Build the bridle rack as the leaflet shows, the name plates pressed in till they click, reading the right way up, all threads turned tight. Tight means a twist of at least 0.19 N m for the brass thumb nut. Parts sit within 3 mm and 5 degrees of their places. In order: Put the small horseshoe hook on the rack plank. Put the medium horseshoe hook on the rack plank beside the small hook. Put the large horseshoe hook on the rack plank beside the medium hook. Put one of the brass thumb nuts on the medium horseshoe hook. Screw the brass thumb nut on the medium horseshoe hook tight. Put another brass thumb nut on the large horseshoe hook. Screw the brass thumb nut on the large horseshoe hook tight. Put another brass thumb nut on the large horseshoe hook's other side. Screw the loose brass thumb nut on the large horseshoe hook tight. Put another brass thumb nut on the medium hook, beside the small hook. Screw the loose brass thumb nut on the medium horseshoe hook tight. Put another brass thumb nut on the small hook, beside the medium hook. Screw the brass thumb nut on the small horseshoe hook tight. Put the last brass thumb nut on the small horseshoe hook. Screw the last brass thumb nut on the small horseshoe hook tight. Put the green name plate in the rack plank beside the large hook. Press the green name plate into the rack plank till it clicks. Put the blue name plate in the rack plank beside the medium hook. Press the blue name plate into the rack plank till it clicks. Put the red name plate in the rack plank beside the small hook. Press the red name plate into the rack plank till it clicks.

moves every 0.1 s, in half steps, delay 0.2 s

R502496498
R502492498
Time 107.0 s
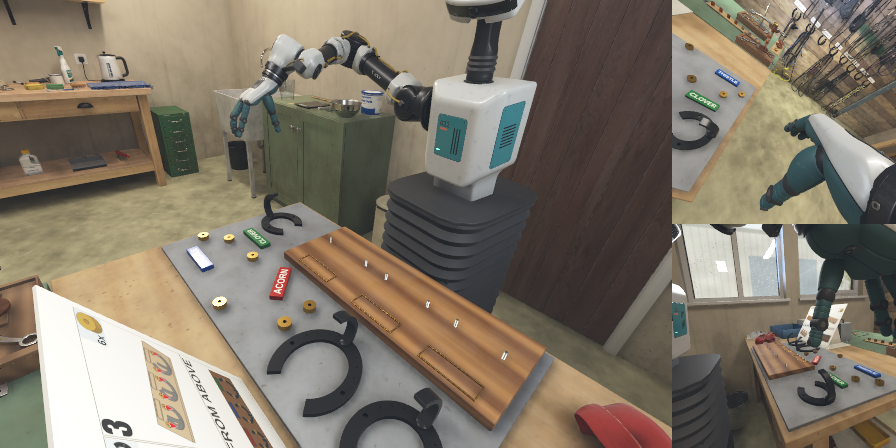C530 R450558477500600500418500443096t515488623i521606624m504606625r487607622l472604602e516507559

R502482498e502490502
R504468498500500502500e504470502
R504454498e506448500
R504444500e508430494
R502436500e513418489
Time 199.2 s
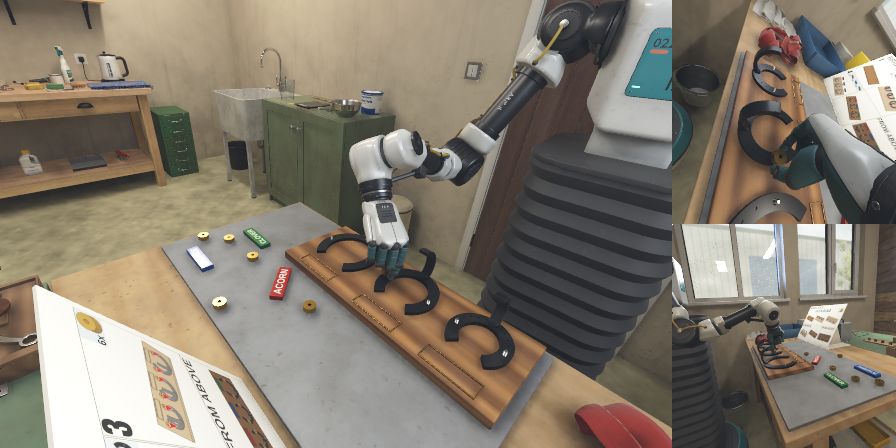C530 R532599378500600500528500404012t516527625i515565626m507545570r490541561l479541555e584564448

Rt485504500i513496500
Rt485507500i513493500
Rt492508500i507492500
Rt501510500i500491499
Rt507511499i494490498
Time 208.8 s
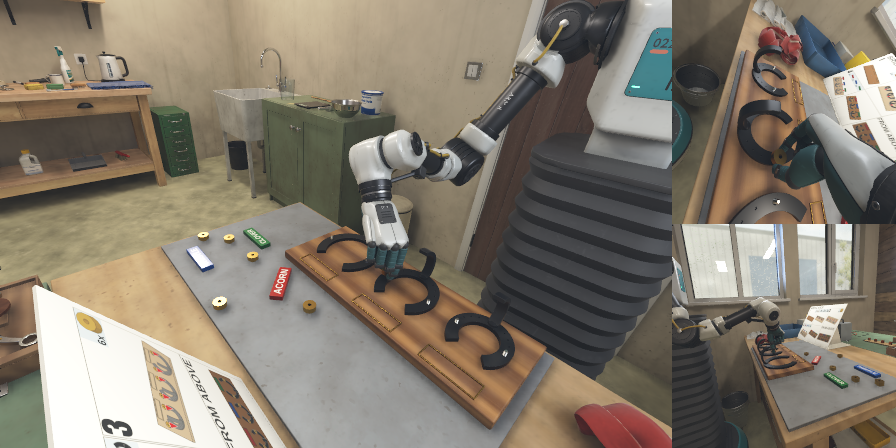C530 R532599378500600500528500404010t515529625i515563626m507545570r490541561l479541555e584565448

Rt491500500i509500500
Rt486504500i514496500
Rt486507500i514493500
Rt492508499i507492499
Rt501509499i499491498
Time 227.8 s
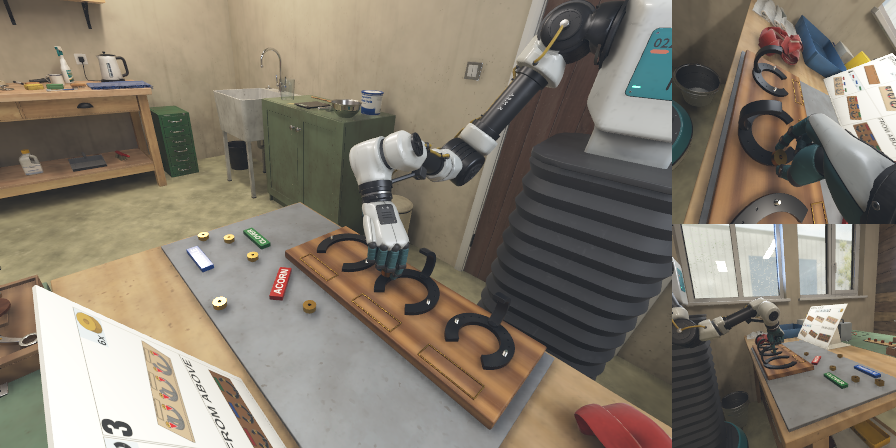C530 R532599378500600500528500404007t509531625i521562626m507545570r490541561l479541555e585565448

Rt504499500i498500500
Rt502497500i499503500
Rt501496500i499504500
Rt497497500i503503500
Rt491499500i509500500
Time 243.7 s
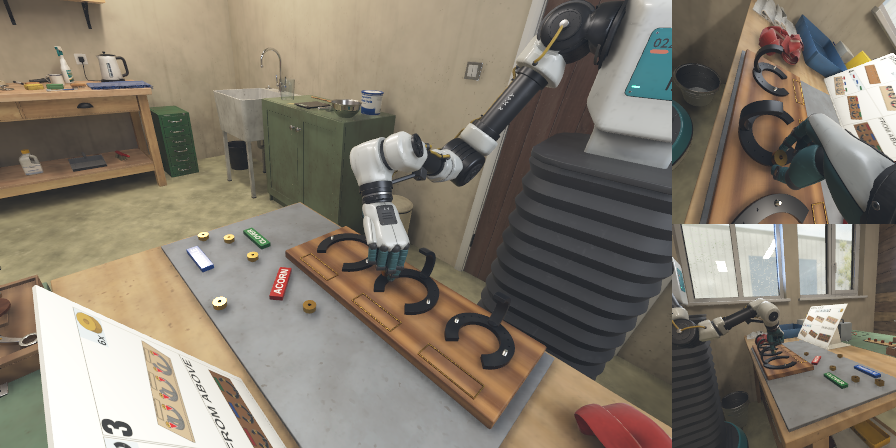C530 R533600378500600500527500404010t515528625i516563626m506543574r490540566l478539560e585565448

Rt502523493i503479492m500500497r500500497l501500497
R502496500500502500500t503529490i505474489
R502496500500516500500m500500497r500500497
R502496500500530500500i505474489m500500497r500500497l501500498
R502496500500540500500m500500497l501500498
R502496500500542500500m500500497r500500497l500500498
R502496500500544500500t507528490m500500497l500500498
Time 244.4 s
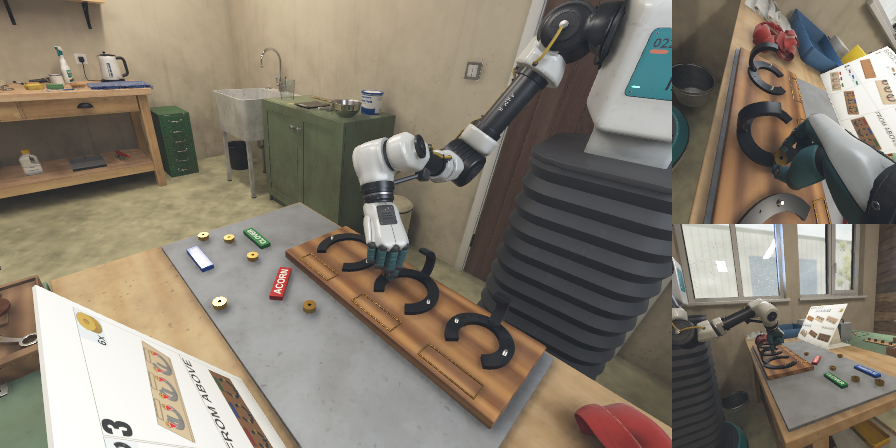C530 R533600378500600500519500402008t514529625i515561626m506544570r490540562l479539556e587566449

R500496500500544502500m500500497r500501497l500500498
R500496500500542502500
R500496500500542502500t510528490m500500497l500501498
R500496500500542500500
R500496500502540500500t512528490m500501498r499501499
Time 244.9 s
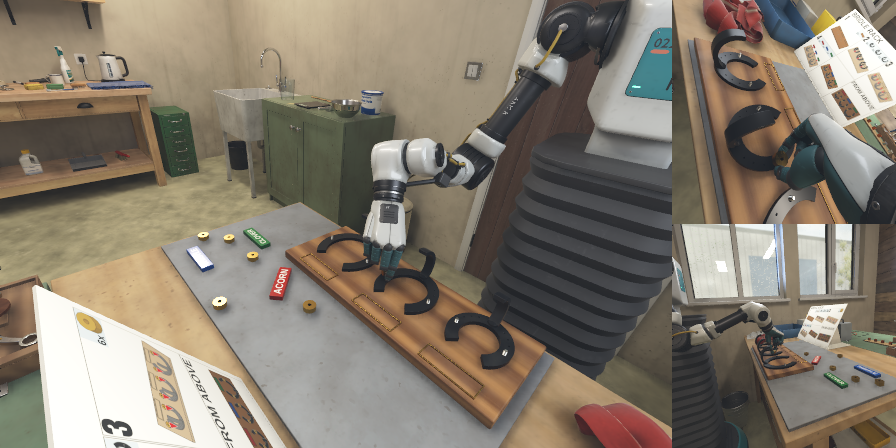C530 R533600378500600500485500401008t510529624i516561626m507544566r491541558l479539553e594569451

R500496500502532500500
R506496498500522500500m500501499l500501499
R508496498500516500500r500501499
R508496496500514500500
R508496496500514500500
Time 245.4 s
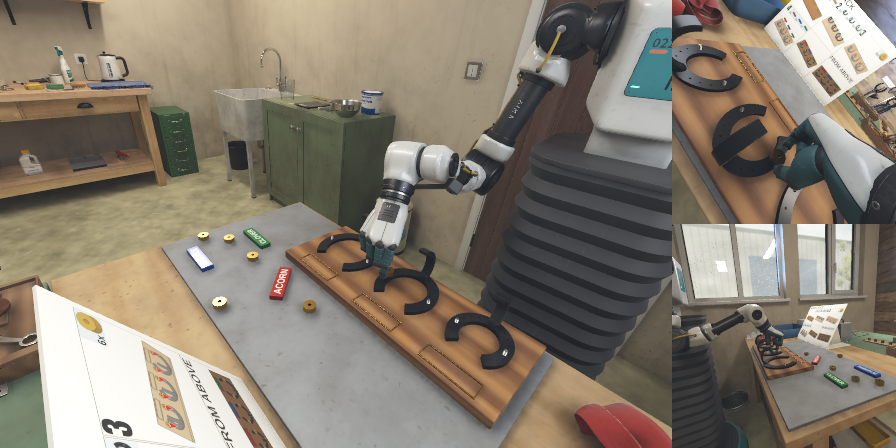C530 R532600378500600500458500409007t512530624i516560625m507545563r490542557l478541552e601571448

R508496496500516498500
R508496496500524498500
R508496496500534498500t512527490i504476490r500501500
R508496496500540500500
R510496496500540500500
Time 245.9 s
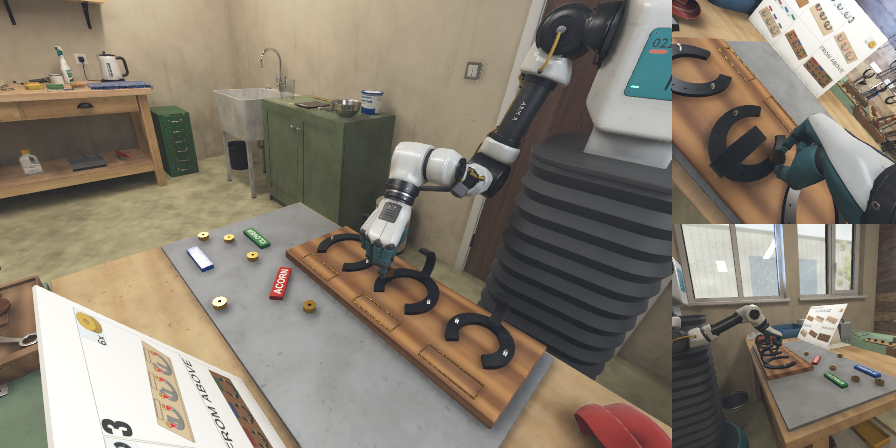C530 R532600378500600500446500416007t510531624i516559625m507545563r490542556l478541551e604572446

R510498496500530500500t514527489i501475488
R510498494500522498500
R508496496500516498500t517526490
R508496494500514498500i504477490
R508496492500514500500t502518493i503484493
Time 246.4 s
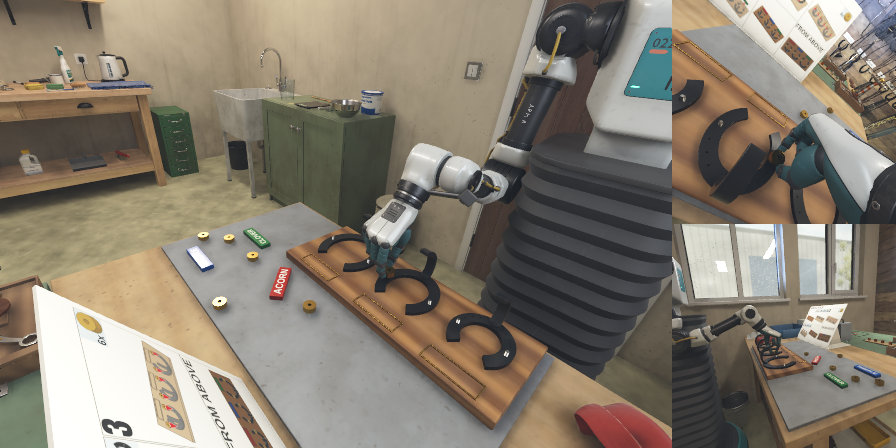C530 R532600378499600500425499434004t509533623i516559625m507545563r490543556l478541551e611574440

R504498494500512500500i503485493
Rt498493502i499504503m499498512r500497510l501498509
hold
R502498496500500498500i499502502
Rt501501500i500499500
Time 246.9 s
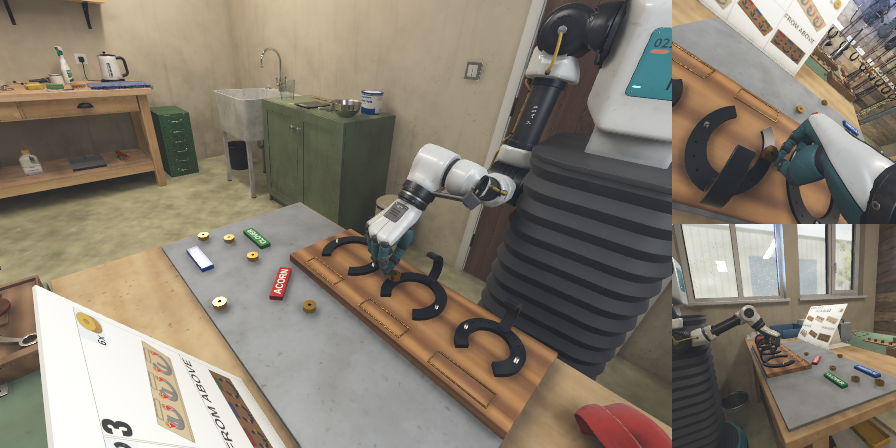C530 R532599378499600500419499442000t515539622i517550623m507544565r490542558l479541553e614574437

Rt502512497i502491496m500501498r500500499l500500499
Rt502522493i503482491m501500497r500500497l500500497
Rt502517494i503486493m501500497
Rm500500498r500500498l501500498
R504490496t502505498i499494497m500500499r499500500l501500500
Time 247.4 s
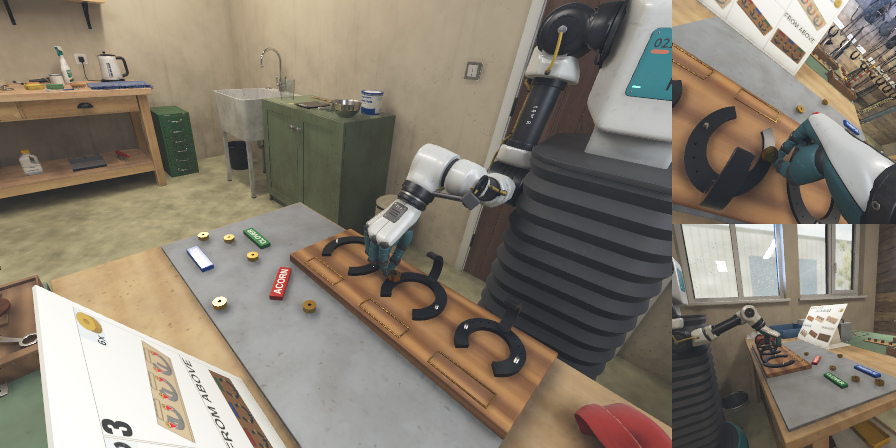C530 R532600378500600500418500442000t515538623i517550624m506544573r490540565l479539559e613574437

R506482496t500490501i495509500m500500502r500500502l500500502
R506470496t500482502i495520501m500500504
R504466496t500483502i497520502r500500502
R502472498i498514501l500500501
R500482500r500500501
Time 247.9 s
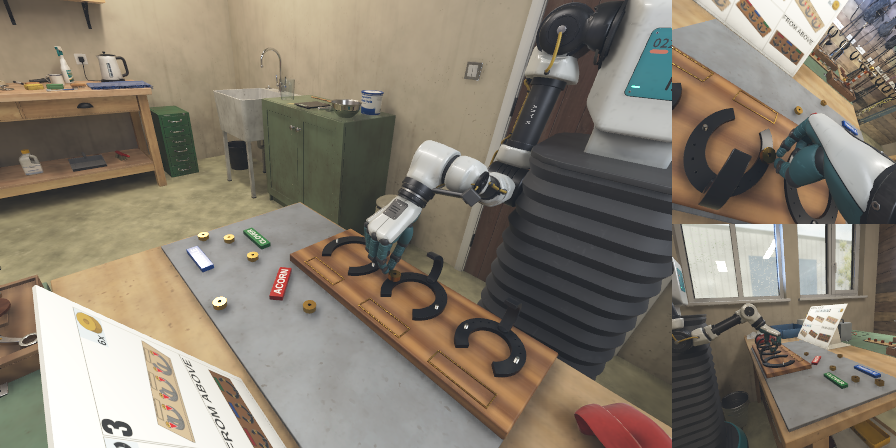C530 R532598378500600500418500442000t515537623i518553624m506543572r490540564l479539558e613574437

Rt500498500
hold
hold
hold
R502496498500498500500t500501500
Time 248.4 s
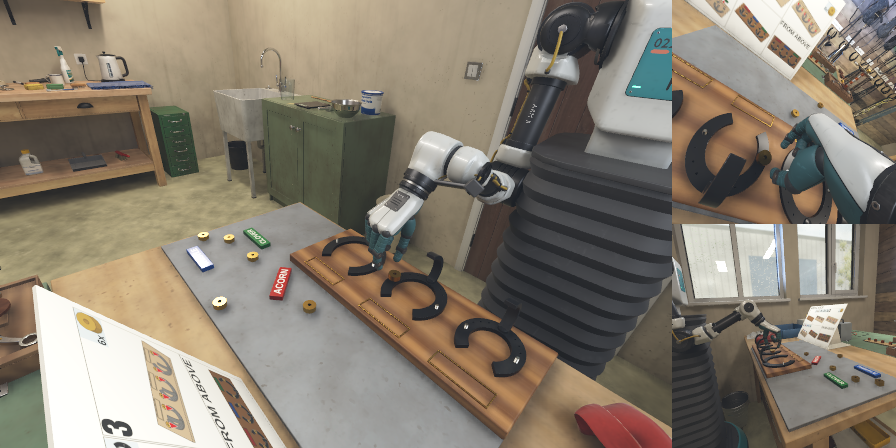C530 R532594378500600500419500442020t515522624i516571625m506544575r490540566l479539559e612573436

R502496498500488500500t500504500i500498500m500500499
R504496498500476500500t501510498i501492498m500500497r500500498l500500498
R506498496500456500500t500504499i500497499m500500499r500501500l501500500
R508498494500440500500t500497500i499502500m500500501r500500501l500500501
R506498494500430500500r500500501
R506496494500428500500i499503501
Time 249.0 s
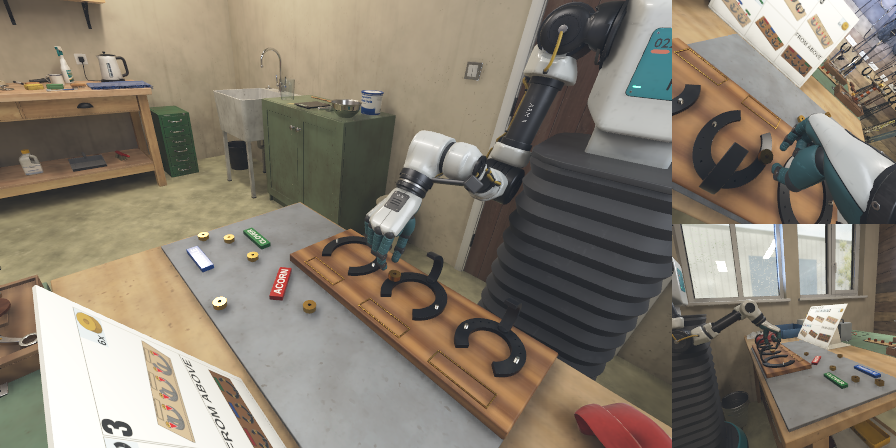C530 R533594377500600500431500427011t516529623i516567624m506543573r490540565l479539559e609573439

R508498492500426500500
R508498492498426500500
R508498492498426500500
R508498492498428500500
R508502492500434500500
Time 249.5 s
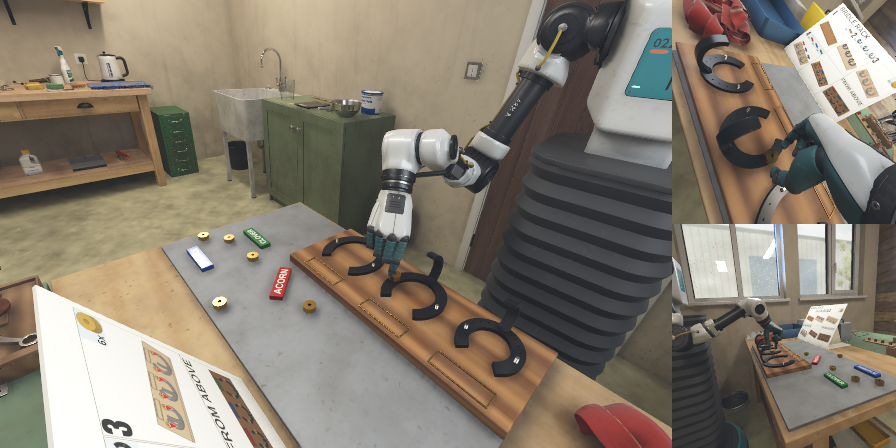C530 R534594376500600500484500401019t515523624i515571625m506543574r490540566l478539560e596570448

R506510494500444498500
R504518496500464498500
R504522498
R504520498
R502512500
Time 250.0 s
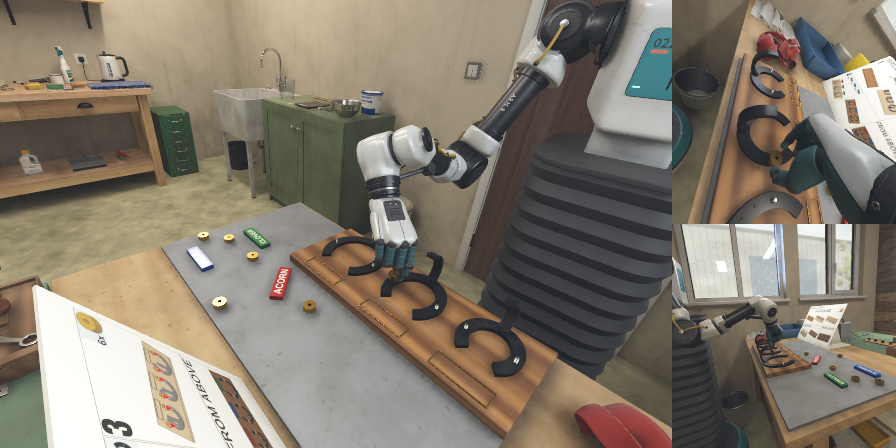C530 R535597375500600500528500404019t515523624i515571625m506543574r490540566l478539560e586565445

R502504500
hold
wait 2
Rt500504500i500496500
hold
Rt500504500i500495500
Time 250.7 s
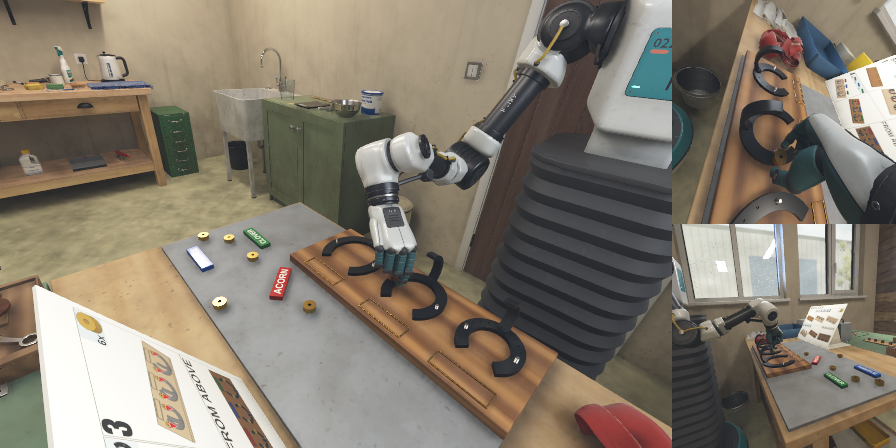C530 R535599375500600500528500404019t515523624i515571625m506543574r490540566l478539560e587566445

Rt500503500i500495500
Rt500503500i500495500
Ri500495500
Rt500499500i500499500
Rt500508498i501490497m500500499r500500499l501500499
Rt501518494i503481493m500500497r500500497l501500497
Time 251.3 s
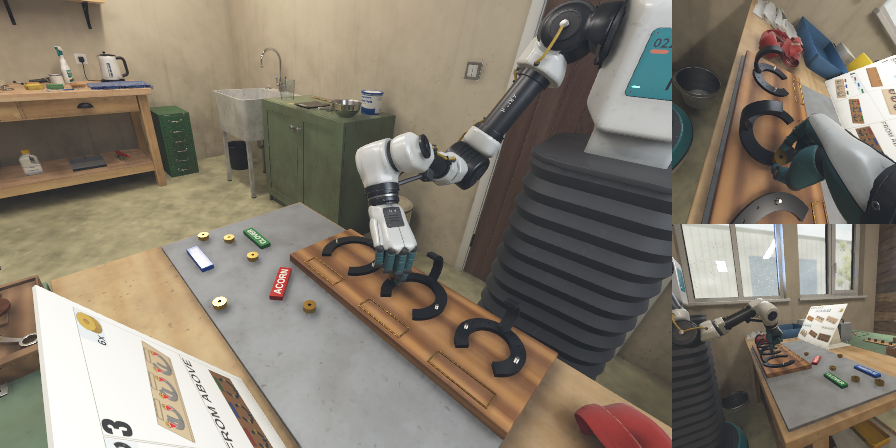C530 R536599375500600500528500404011t515528624i515565626m506543574r490540566l478539560e587566445

Rt502525491i504475490
R502498500500508502500m500500497r500500497l501500497
R504496498500522502500i505475490m500500497r500500497l501500497
R504496498500536502500m500500497
R504496498500542500500t502524491m500500497r500500497l500500498
R506498498500542500500m500500497r500500497l500500498
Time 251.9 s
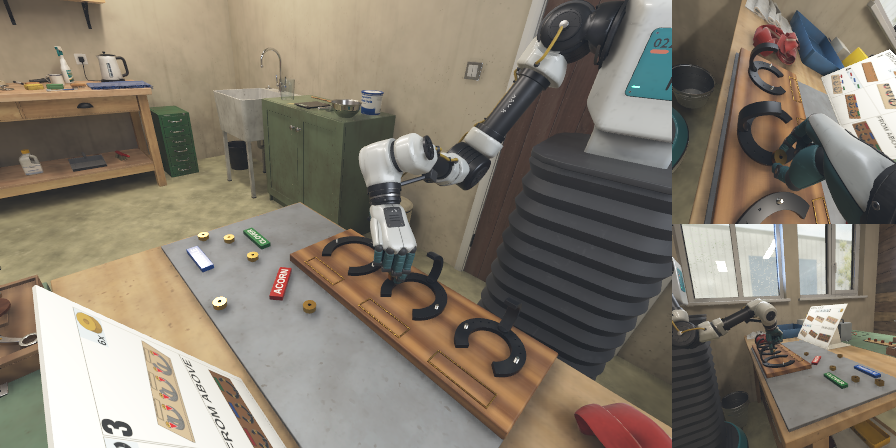C530 R535599375500600500519500402008t515530624i518563625m507544570r490540561l479539555e588567446

R506498500500540500500
R506496500500540500500t505525491m500500497r500501498l500501498
R506496498500542500500t507524491i496476489m500500497
R506496498500542500500t509524491
R504498498500542500500t511524491m500501498r499501499l500501499
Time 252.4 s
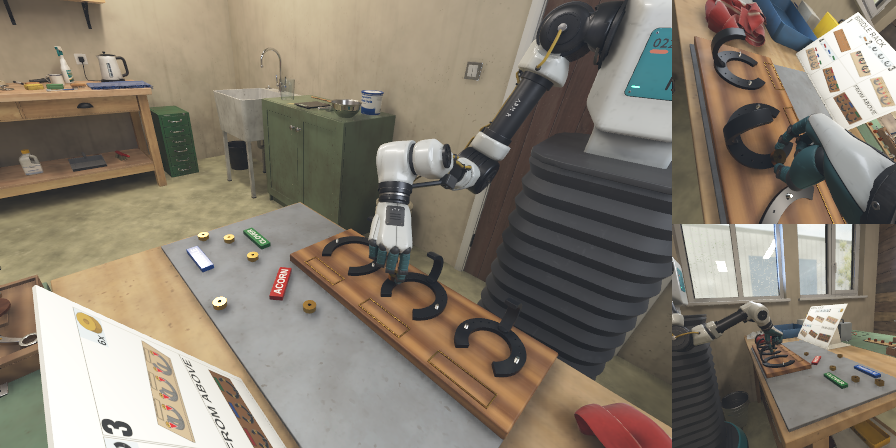C530 R535599375500600500489500401006t512531623i524561625m507544566r491540558l479540553e596570447

R502496500500542502500t514524491i499477490
R500496500500542502500
R500496500500538500500t517525491r500501499l500501499
R500496500500528500500
R502496500502520500500t518525490r500502499
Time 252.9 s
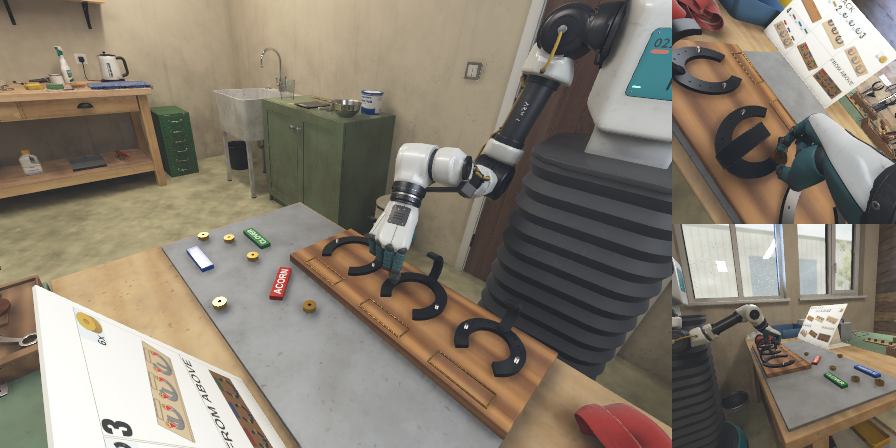C530 R536599375499600499453499412007t509531623i519561625m507545563r490541557l478541552e605573444

R502498500500498500500
hold
hold
hold
hold
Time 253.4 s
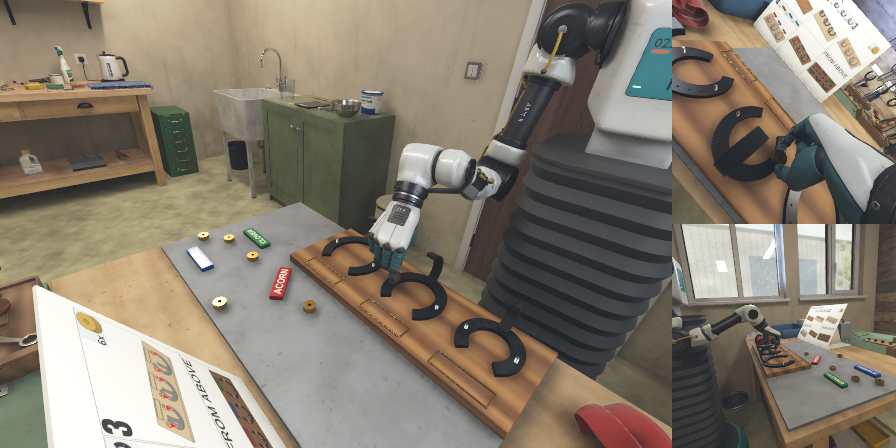C530 R535599375500600499449499414007t511530623i519561625m507545563r490543556l478542551e607573443

Rt514521493i500480492
Rt506508498i500493498
Rt500499500i500501500
Rt500497500i501503500
Rt501495500i501505500
Rt503491500i499510500m500499505r500499502l500499501
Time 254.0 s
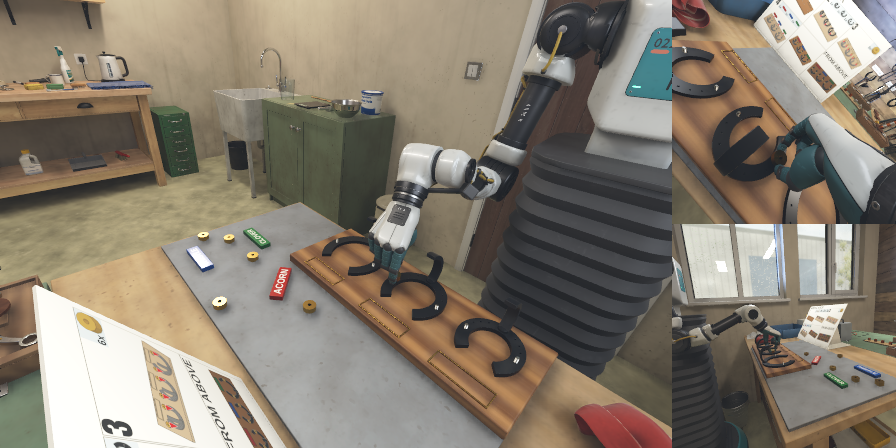C530 R536599375500600499449499414009t510529624i519562626m507545563r490543556l478542551e607573443

R502496498t504493501i497509500m500500506r500498506l501498505
Rt503496501i496505500m500500506r500498504l500498504
Rm500500506r500497504l501498506
Ri498499500m500499505r500498504
R502494498l501500504
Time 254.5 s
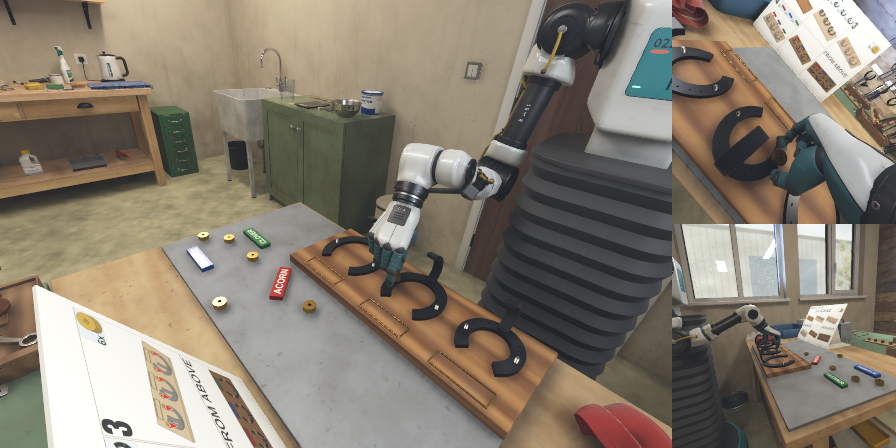C530 R536599375500600499448499415023t514520624i517573626m507544569r490541560l478540554e607573443

R502478498m500500502l500500502
R498458498r500500502
R469442486500494500500r500501501
R435440473500490500500r500501501
R398456459502484500500r500501501
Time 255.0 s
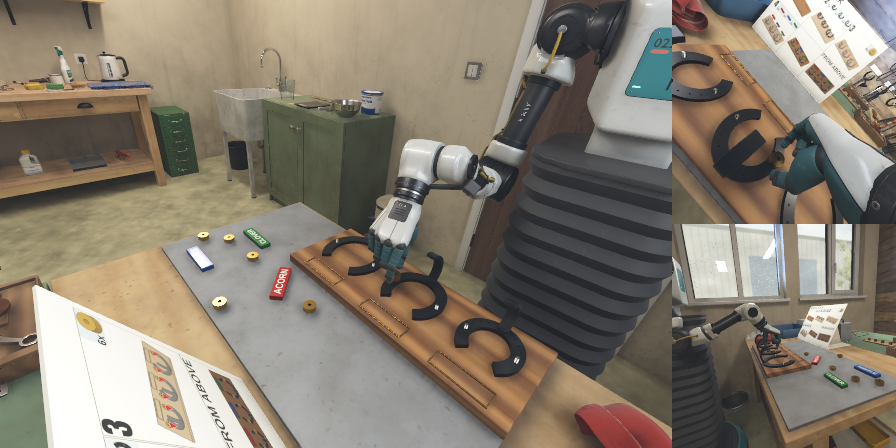C530 R535596375500600499448499415022t514520625i515572626m507544574r490539565l479539559e606573442

R380478452502482500500
R372494448500480500500
R380500450500480500500
R396508457500482502500
R416518466500486502500
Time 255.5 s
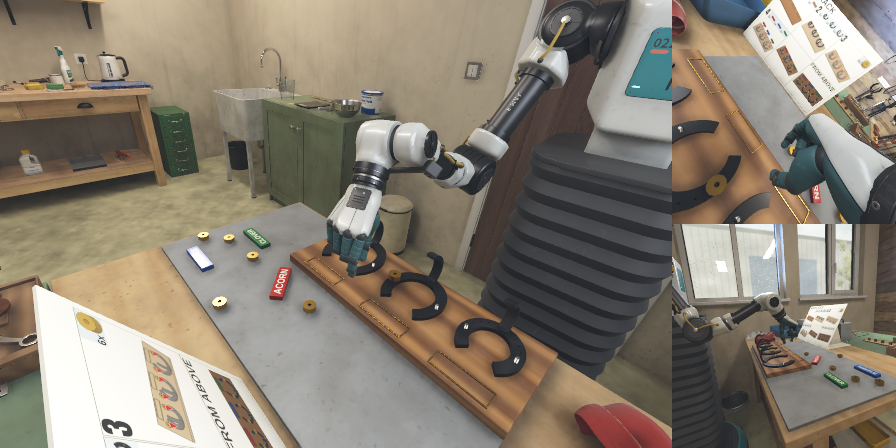C530 R513588366501600500459500409022t514520625i515572626m507544574r490540566l478539559e583563432

R447526477500490502500
R473528489
R492522496
R500514500
hold
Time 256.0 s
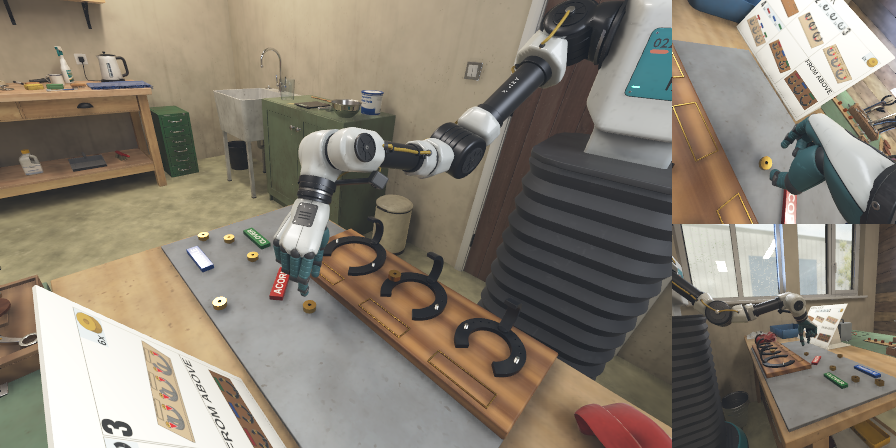C530 R494593359501600501469501405022t514521625i515572626m507544574r490540566l478539559e570549419

hold
R504498498
hold
hold
R504508500
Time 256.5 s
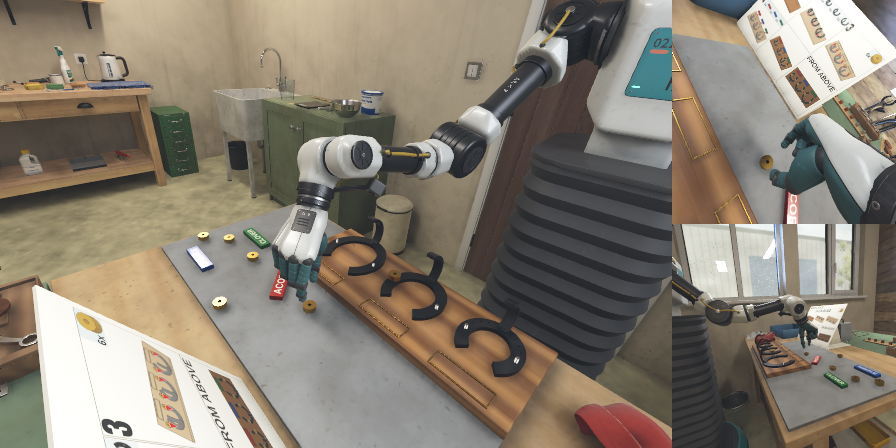C530 R494595359500600500469500405022t514521625i515572626m507544574r490540566l478539559e570549419

R506524500498500502500
R506540500
R506544498
R504536498
R504526498
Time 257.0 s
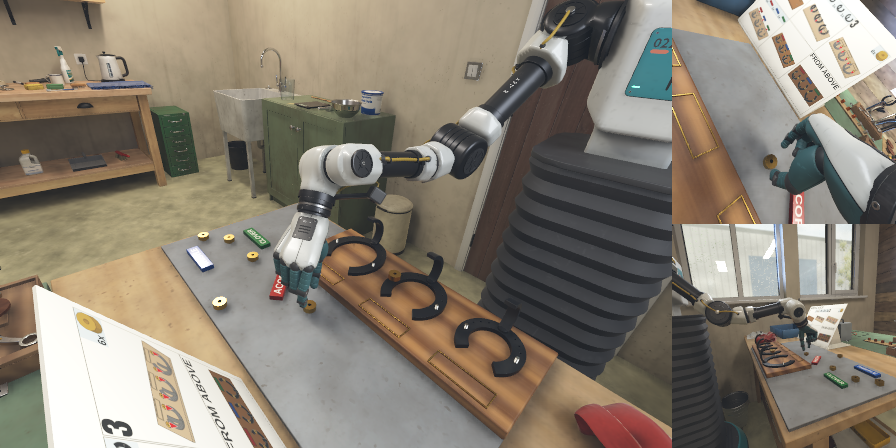C530 R494600359500600500469500405022t514521625i515572626m507544574r490540566l478539559e570549419

R502514500
R502506500
hold
hold
hold
